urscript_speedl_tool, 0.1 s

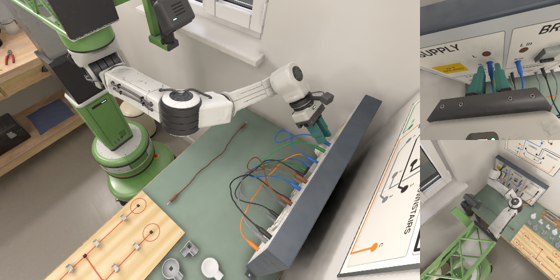R 353 554 405, 58 64 -50, -66 0 -75, 23. Base. Camera 1691, -2 81 58, 100 2 0

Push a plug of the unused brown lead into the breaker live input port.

speedl(in_tool([-0.091, -0.008, -0.194, 0.00, 0.00, 0.00]), a=5)
rq_move(193)
set_base([0.000, 0.000, 0.00])
